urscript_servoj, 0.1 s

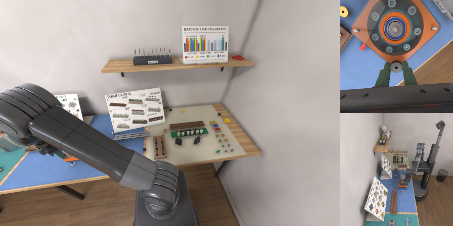R joints -70 53 65 1 62 111, 328 552 111, -1 0 -100, -66 -75 0, 25. Torso joints 495. Base. Head -9 41. Camera -86 -9 723, 74 -11 -66, -15 -99 0
servoj([-1.2206, 0.9305, 1.1327, 0.0102, 1.0767, 1.9389])
rq_move(198)
set_torso([0.495])
set_base([0.000, 0.000, 0.0000])
set_head([-0.1492, 0.7221])

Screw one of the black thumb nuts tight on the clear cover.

servoj([-1.2206, 0.9296, 1.1340, 0.0096, 1.0747, 2.2844])
rq_move(213)
set_base([0.000, 0.000, -0.0001])
